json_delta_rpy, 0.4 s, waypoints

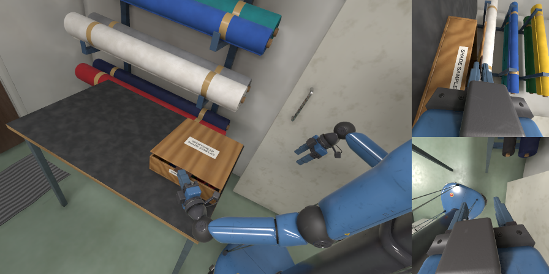R 260 -199 146, 30 19 -94, 54 -84 0, 60. L 528 319 120, 93 -37 -6, 3 -8 100, 8. Base. Camera 238 676 753, 41 -62 -67, -69 -69 22

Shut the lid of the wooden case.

{"right": {"position": {"x": 0.2, "y": -0.5, "z": -0.2}}, "left": {"position": {"x": 1.6, "y": -1.8, "z": -6.7}, "rotation": {"roll": -1.0, "pitch": -0.4, "yaw": -0.6}, "grip": 0.08}, "base": {"forward": -0.2, "left": 0.1, "turn_left": 0.0}}
